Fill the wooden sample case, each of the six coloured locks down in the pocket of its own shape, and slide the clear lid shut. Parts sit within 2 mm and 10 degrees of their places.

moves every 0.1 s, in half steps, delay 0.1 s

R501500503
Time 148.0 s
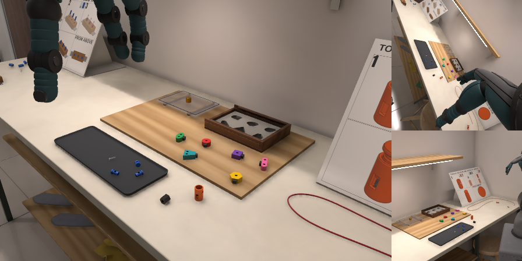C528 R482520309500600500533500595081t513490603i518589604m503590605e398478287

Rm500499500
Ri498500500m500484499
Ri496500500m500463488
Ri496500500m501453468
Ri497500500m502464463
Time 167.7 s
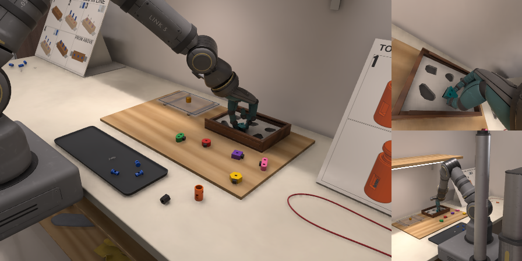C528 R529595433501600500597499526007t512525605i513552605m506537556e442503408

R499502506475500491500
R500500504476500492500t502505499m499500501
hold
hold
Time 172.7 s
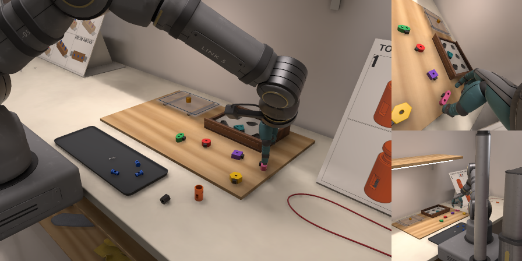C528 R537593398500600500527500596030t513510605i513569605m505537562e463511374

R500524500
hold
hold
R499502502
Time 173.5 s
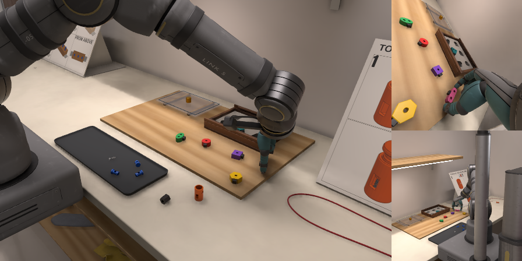C528 R537598398500600500527500596025t513514605i513565606m505537562e464513374

Rt500504500i500494500
Rt500505500
Rt500503499i500497499
Rt500508498i500493498m500500498
Rt501513497i501487497m500500497
Rt501514497i501487497
R500498500t501514497i502486497m500500497
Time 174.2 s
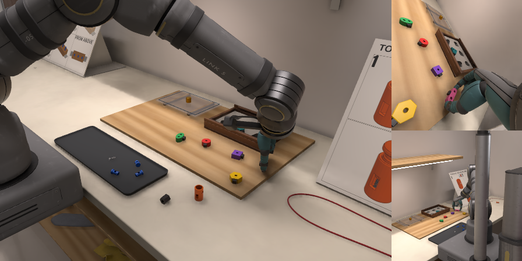C528 R537598398500600500527500596019t513518604i513561605m505537560e464513374

R500488500
R500474500m500500497
R500458500i501486497
R500448504500498500500
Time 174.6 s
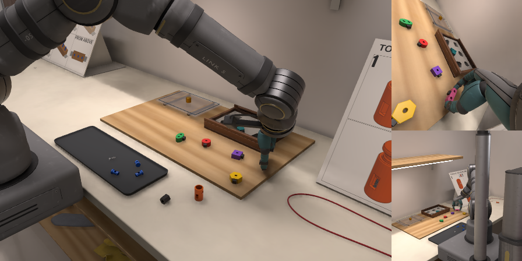C528 R537596397500600500527500596019t513518604i513561605m505537558e464512374

R491452525500492500500m500500498
R479464553500484500500
R465474587500474500500
R456480614500466500500m500500498
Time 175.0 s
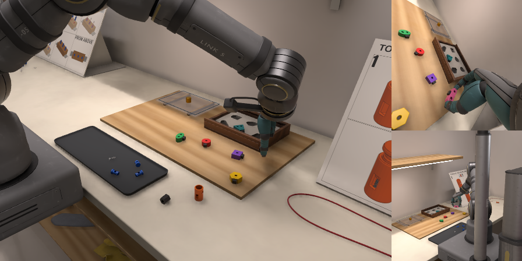C528 R536589400500600500524500597019t513518604i513561605m505537555e462509375

R449486628500460500500
R448490634500458500500
R446498636500458500500m500501499
R447502632500460500500
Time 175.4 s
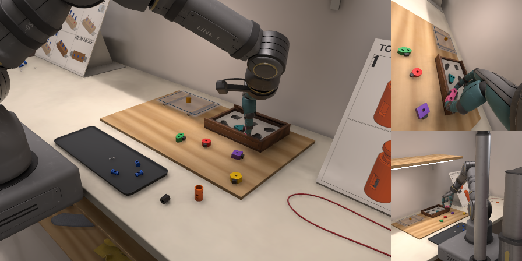C528 R528586422500600500501500600019t513518604i513561605m505537553e460508383

R453508614502466501500
R463510590502472501500
R476514558
R488512530
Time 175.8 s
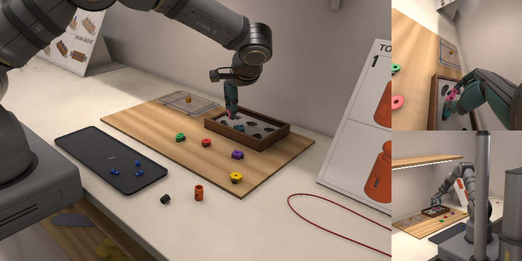C528 R521587438500600500484500599019t513518604i513561605m505538553e461510388

R495508511
hold
hold
hold
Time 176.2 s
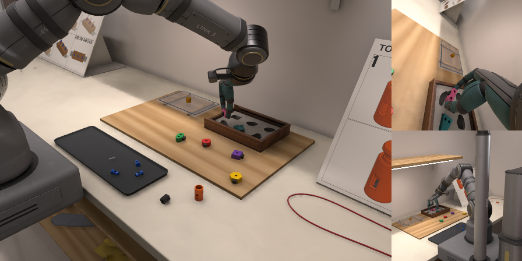C528 R519589442499600500481500598019t513518604i513561605m505538553e461511390

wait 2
R500508500e497502508
R497516501498500499500
R497524501
R497526501
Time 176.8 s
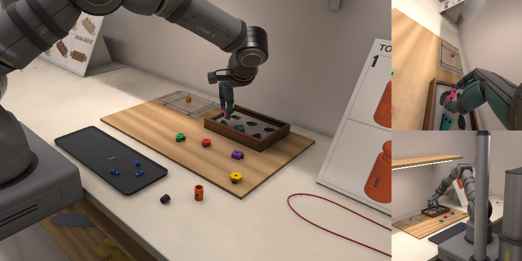C528 R519590442499600500481500598019t513518604i513561605m505538553e461512391

R500524500
R500520500
R500514500
R500512500
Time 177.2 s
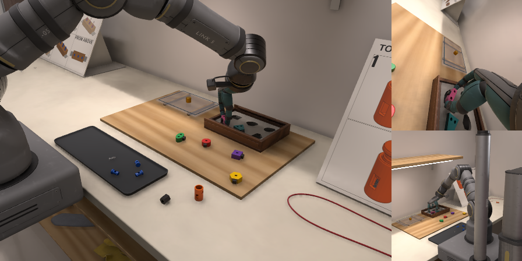C528 R519594442500600499481500598019t513518604i513561605m505538553e462513391

hold
hold
hold
hold
hold
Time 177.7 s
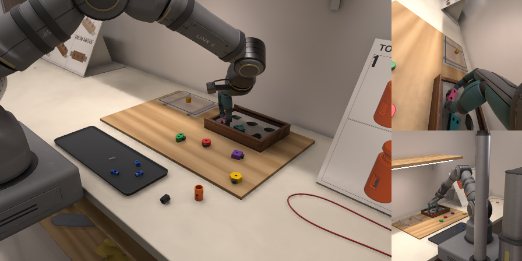C528 R519595442500600500481500598019t513518604i513561605m505538553e462514391

Rt500507499i501493499
Rt500501500i500499500
R500500500t500499500i500501500
Rt500499500i500502500
Rt500498500i500503500
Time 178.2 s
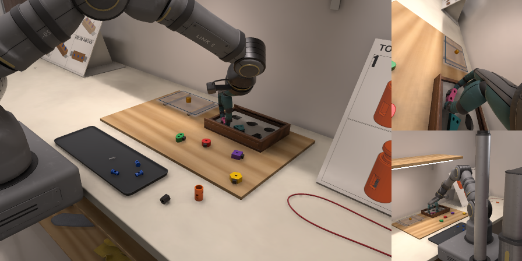C528 R519595442500600500481500598022t513516605i513562605m505538553e462514391

Rt500497500i500503500
Rt500497500i500504500
Ri500504500
Ri500504500
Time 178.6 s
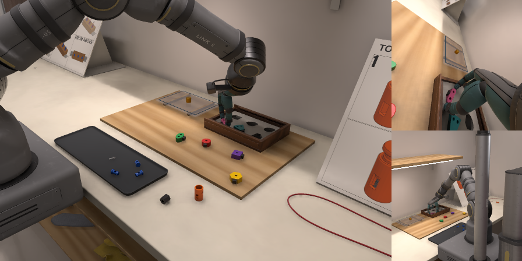C528 R519595442500600500481500598026t512513605i513565605m505538553e462513391

Ri500504500
hold
R500498500
R500494500i500501500
R500488500
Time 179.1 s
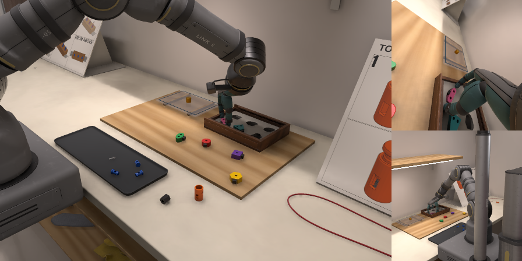C528 R519595442500600500481500598028t512513605i513568605m505538553e462513391

R500480500i500498500m500499504
R500474500m500498506
R490470494500506500500t500502500i500498500m500499509
R471470482501518498500t501500500m500500505
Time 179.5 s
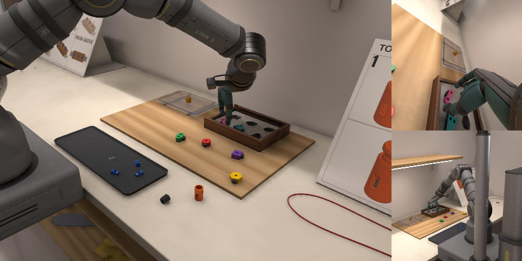C528 R519592442500600499481501598026t512513605i513567605m505536559e461512391

R443472467501536498500t501500500m500501504
R417476451500552500500t500499500
R397482441500562500500m500500501
R390490434500566500500
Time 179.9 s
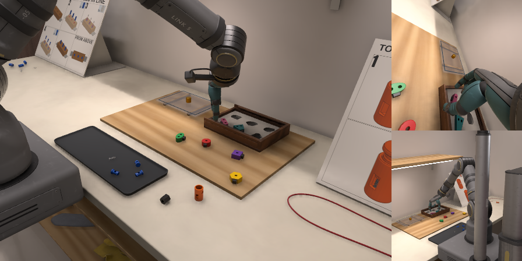C528 R510588437501600500500500600027t513513605i513566605m505537562e453502388

R392502438499562502500
R409510446499554502500
R434516462498538503500
R463516477499522502500
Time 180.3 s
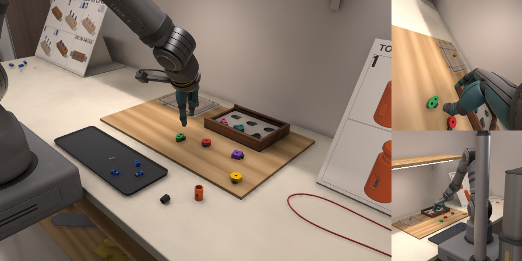C528 R494587428501600500533499594027t513512605i513566605m505537562e436489381

R484514488
hold
hold
hold
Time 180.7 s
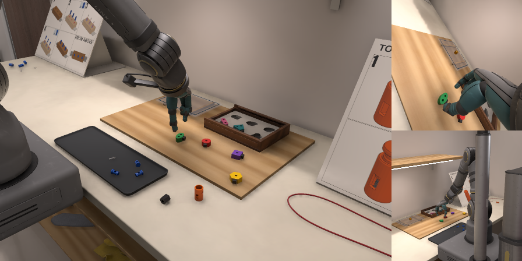C528 R491589426501600500539500592027t513512605i513566605m505537562e432487380

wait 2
R499514502
R499526502499498502500
R499538502
R500538500
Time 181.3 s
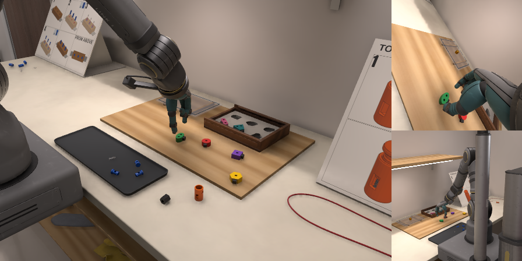C528 R491592426500600500539500592027t513512605i513566605m505537562e434488381

R500534500
R501524498t500503500i500497500
R502514501t500505500i500495500
hold
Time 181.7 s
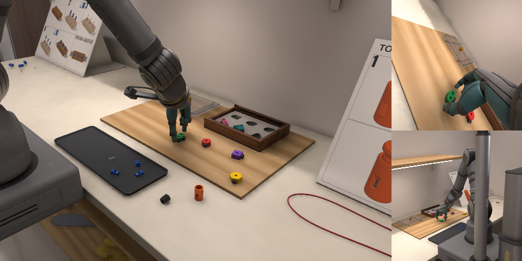C528 R491597426500600499538501592026t513513605i513566605m505537562e437490381

Rt500505500i500495500
R500500500t500504500i500496500
Rt500504500i500496500
Rt500504500i500496500
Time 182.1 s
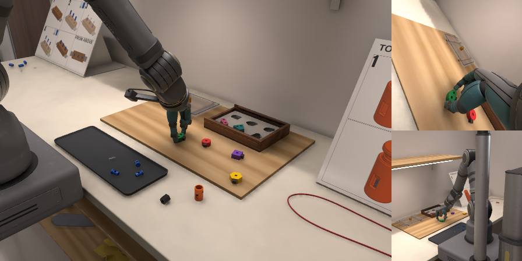C528 R491598426500600499538501592017t513519605i513560605m505536562e438490381

Rt500502500i500498500
Rt500506499i500494499m500500499
Rt500510497i501489497m500500497
Rt501512497i502488497
R502488501t501513497i502487497m500500497
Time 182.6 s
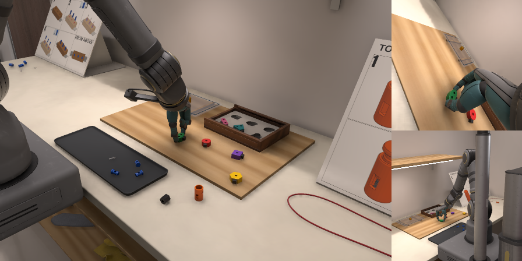C528 R491598426500600499538501592014t513521604i513558605m505536560e438490381

R502474501t501511498i501490498m500500497
R500458500t500506499i500494499
R504450500500504500500m500500497
R522454506500522500500
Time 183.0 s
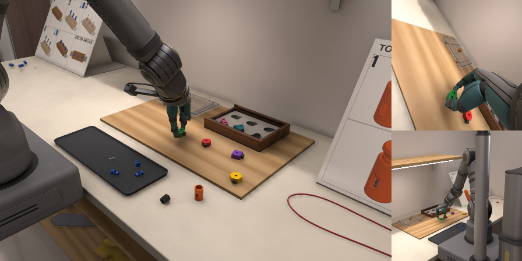C528 R491593426500600500538500592014t513521605i513558605m505537557e436489381

R544464516500544500500
R569476526500568500500
R586484532500586500500
R594488534500594500500t501507498i501493498m500501499
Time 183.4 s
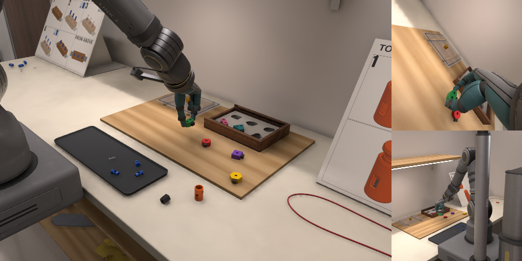C528 R498588428499600499560501580014t513521605i513558605m505537555e432488382

R595490537501594498500t501508498i501491498
R595492537501594498500t501510498i501490498m500501498e482544639
R602494537500600496500t501512497i501488497e471574673
R610492539499606494500t501513497i502487497
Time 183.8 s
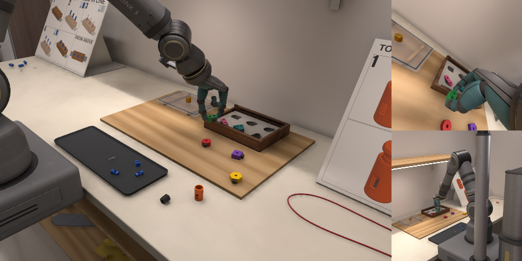C528 R512588433496600500591503541015t513521604i513558605m505538554e433491396

R616490544497612493500t501514496i502486496
R612490548495608492500
R593498543497592493500
R567508532496570495500t501514497
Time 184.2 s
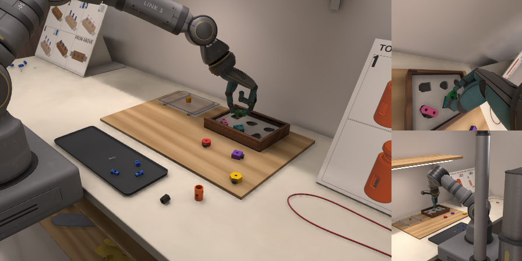C528 R530587440498600501598502483014t513521604i513558605m505538553e431511423

R539516517498544496500
R519516507
R506510501t501513497i502488497m500500499
Rt500509498i501492498
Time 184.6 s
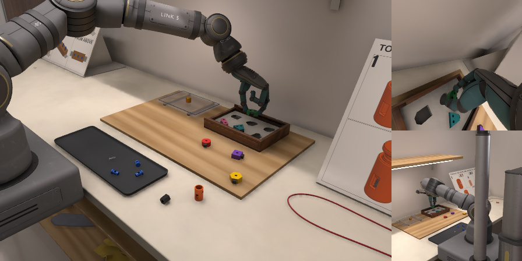C528 R537589443500600499591500459014t513521604i513557605m505538553e437527430

Rt500506499i500494499
Ri500494499m500500501
Rm500500502
hold
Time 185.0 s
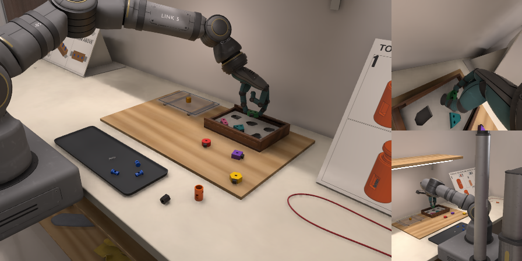C528 R537589443500600500591500459015t513520605i512558605m505538554e438528430

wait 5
R501516498502498501500
R502530501
R502534501
R502528501500498500500
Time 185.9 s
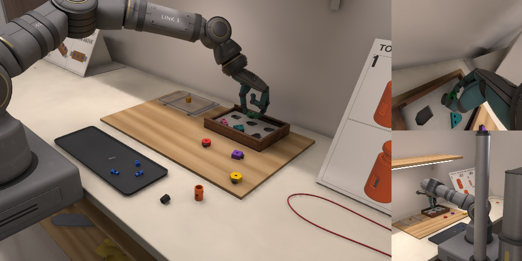C528 R537592443500600500591500459015t513520605i512558605m505538554e438529430

R500518500
R500512500
R500508500
hold
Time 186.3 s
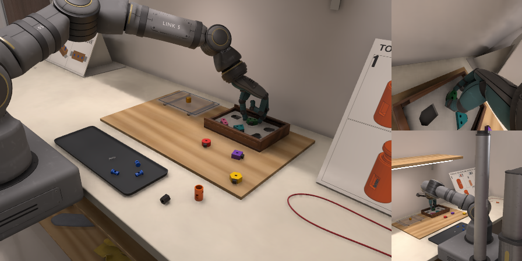C528 R537595443500600500592500460015t513520605i512558605m505538554e438530430

hold
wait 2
Rt500503499i501497499
R501500498t501500500i500499500
Rt500499500i500501500
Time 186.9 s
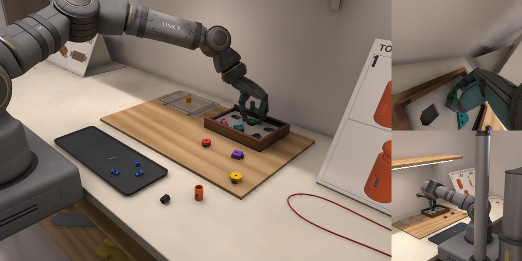C528 R537595443500600500592500460015t513520605i512558605m505538554e438530430

Rt500498500i500502500
Rt500498500i500503500
Rt500497500i500504500
Rt500496500i500505500
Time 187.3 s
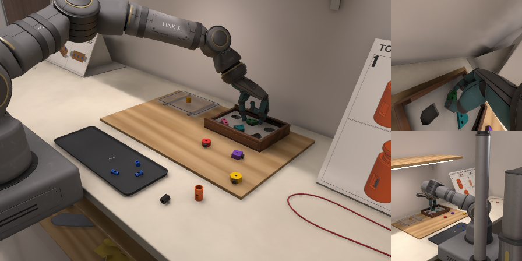C528 R537595443500600500592500460018t513518605i513560605m505538554e438530430

Rt500497500
Ri500503500
Ri500502500
R500498500
hold
R500492500t500503500i500499500m500499508
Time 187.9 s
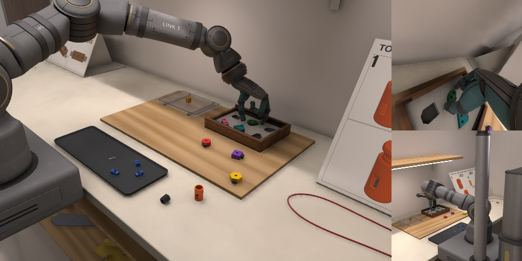C528 R537595443500600500592500460024t513515605i513565605m505538554e438530430

R500488500t501508499i501493499m500499507
R501480498t500501500i500498500m500499507
R501476498
R488472488500504500500t499497500i499501500m500500501
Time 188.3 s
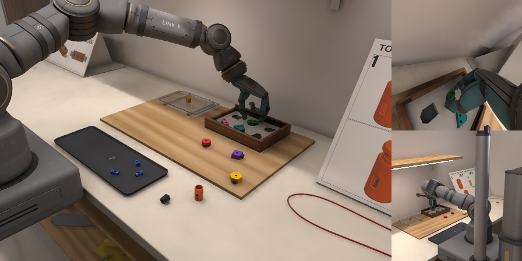C528 R537594443500600500592500460017t513519604i513561605m505536561e438530430

R467470473500512500500
R438472452500520500500i500499500
R411476431500530500500
R392482417500536500500e398458512
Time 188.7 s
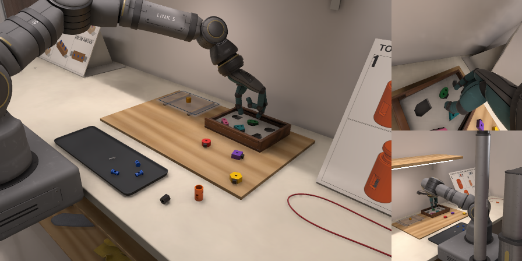C528 R533589440500600500590500456020t513517604i512562605m505536562e434525431

R381492408500540500500
R388500412499538502500
R404508424499532502500
R432512446499522502500
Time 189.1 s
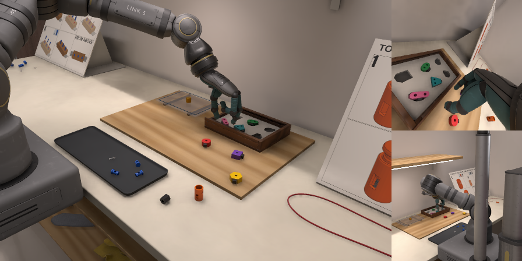C528 R516587427501600501579500439020t513516604i513562605m505536562e418519432

R461514469499514502500
R483510485
hold
hold
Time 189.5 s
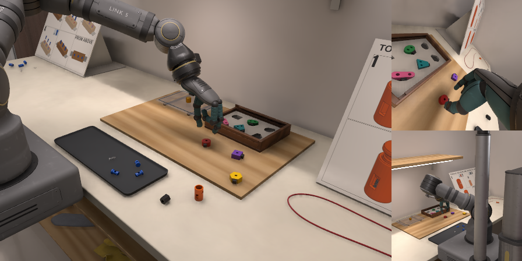C528 R507589420500600500573500431020t513516604i513562605m505536562e411518432

hold
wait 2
R502514501
R502526501
R502538501
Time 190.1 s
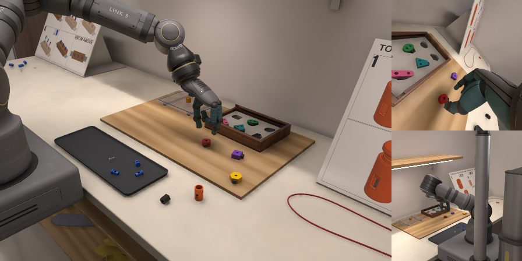C528 R507590420500600500572500431020t513516604i513562605m505536562e412519433

R500540500
R501534498
R501526498t500502500i500498500
Rt500505500i500496500
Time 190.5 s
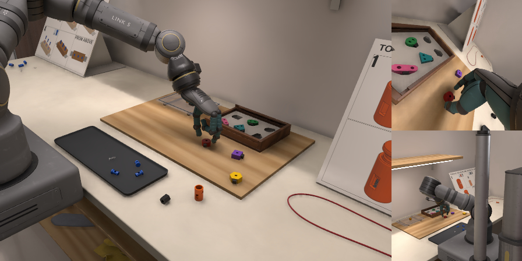C528 R507596420500600500572500431020t513516604i513562605m505536562e413521433

Ri500496500
Rt500504500i500496500
Rt500504500i500496500
Ri500496500
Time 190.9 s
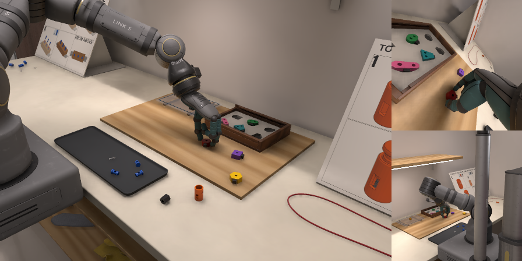C528 R507597420500600500573500431014t513521604i513558605m505536562e413521434

Rt500504500i500496500
Rt500504500i500495500
Rt500502499i500497499
Rt500507498i501492498m500500498
Rt501512496i502488496m500500497
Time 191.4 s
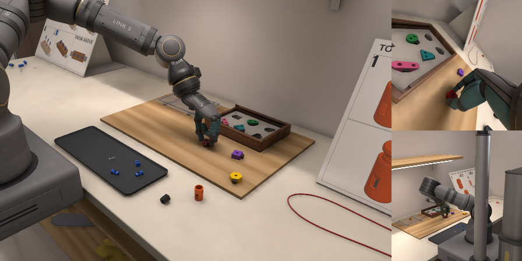C528 R507597420500600500573500431010t513523604i513555605m505536562e413521434

Rt501513496
R500498500t501514496i502487496m500500497
R500488500
R500474500m500500497
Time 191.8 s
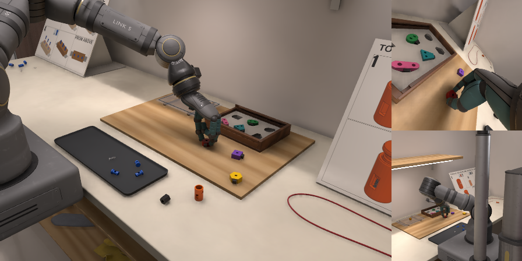C528 R507597420500600500573500431008t513525604i513554605m505536559e413521434

R501458498
R504450500500496500500
R520454505500476500500m500500497
R539466513500450500500
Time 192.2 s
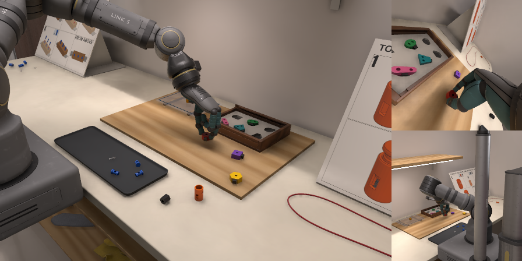C528 R507592420500600500573500431008t512525604i513554605m505536556e412519433

R563478520500420500500
R579484525500396500500
R590488530500382500500m500501499
R593488532501378498500e631420364
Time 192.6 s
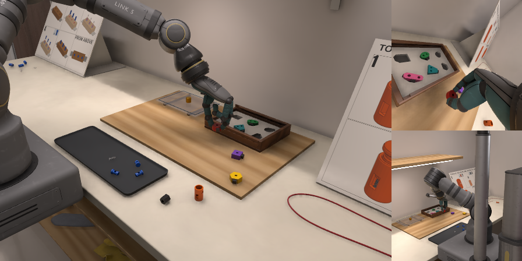C528 R514588422498600500592501461008t512525604i513554605m505537554e418509426

R592484533502382497500e632448358
R589482531503388495500e628478365
R590484530505388496500e625510377
R592490531505384496500
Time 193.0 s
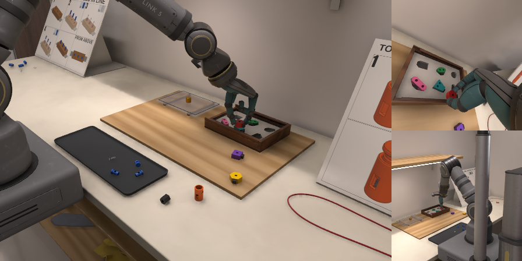C528 R528588427498600498597503524008t512525604i513554605m505538553e439500406

R590496530507386497500
R580502526507400497500
R559506518506424499500
R534510509
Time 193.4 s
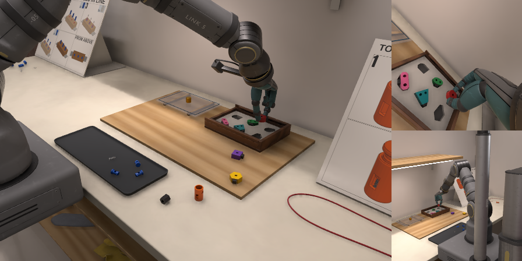C528 R542587432500600498566502575008t512525604i513554605m505538553e458508393

R515510502
R504508500
R500504500502498501500
hold
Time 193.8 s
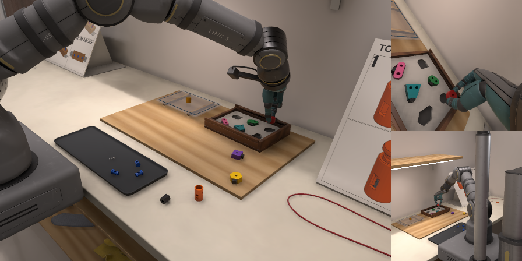C528 R546589433500600500550500586008t512525604i513554605m505538553e464516390

hold
hold
R497516501500502500500
R497530501500504500500
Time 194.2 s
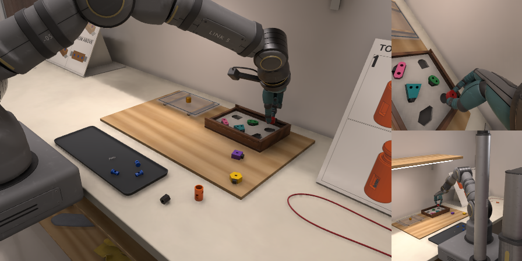C528 R546589433500600500550500586008t512525604i513554605m505538553e464516390

R497534501
R497528501
R500518500
R500512500
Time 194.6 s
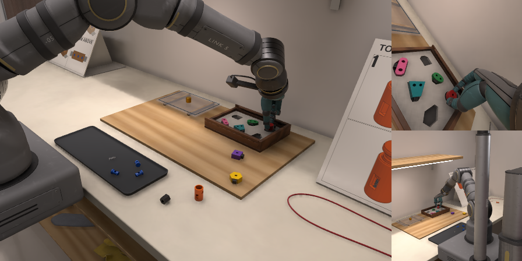C528 R546594433500600500552500586008t512525604i513554605m505538553e465518390

R500508500
hold
hold
Rt502513497
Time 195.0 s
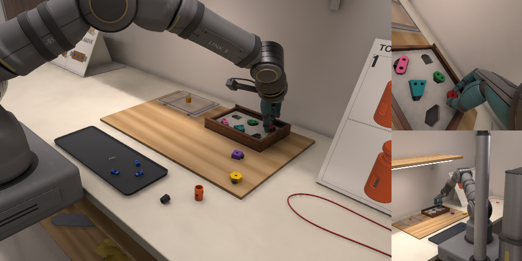C528 R546595434500600500552500586008t512525604i513554605m505538553e465518390

hold
hold
hold
Rt502510497i502490497
